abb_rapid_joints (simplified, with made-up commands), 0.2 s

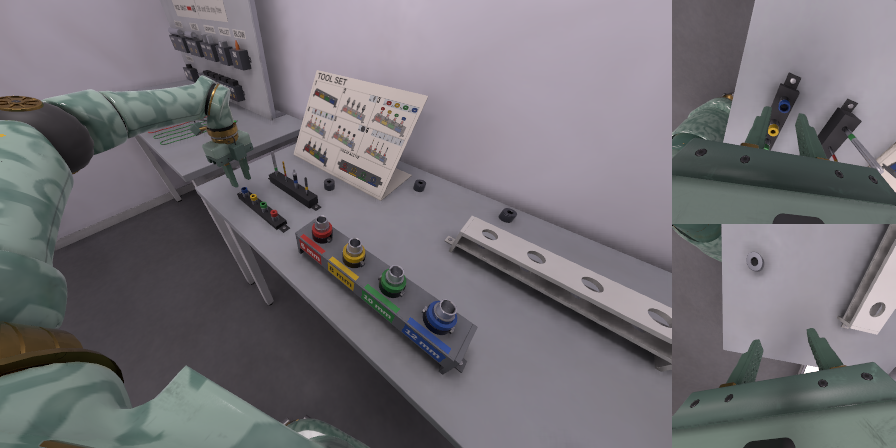R joints 114 94 -79 132 -128 140 -109, 312 -400 1053, 0 -1 -100, 99 11 0, 62. L joints 112 57 -113 62 -108 98 -127, 563 499 937, 0 -1 -100, 98 -18 0, 35. Torso joints 275. Base. Head 23 46. Camera 167 32 1311, 64 27 -72, 39 -92 0
T_ROB_R: MoveAbsJ [113.8,93.7,-78.8,132.1,-127.8,140.1,-109.3], v10, fine, tool0;
T_ROB_R: g_MoveTo 62.4;
T_ROB_L: MoveAbsJ [111.7,56.7,-112.6,62.0,-107.9,98.2,-127.4], v10, fine, tool0;
T_ROB_L: g_MoveTo 35.0;
Set_torso [274.8];
Set_base [0.0,0.0,0.0];
Set_head [22.9,45.8];

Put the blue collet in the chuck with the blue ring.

T_ROB_L: MoveAbsJ [111.6,56.8,-112.5,62.1,-108.0,97.8,-127.2], v10, fine, tool0;
Set_base [-0.2,-0.2,0.0];
Set_head [22.8,45.8];
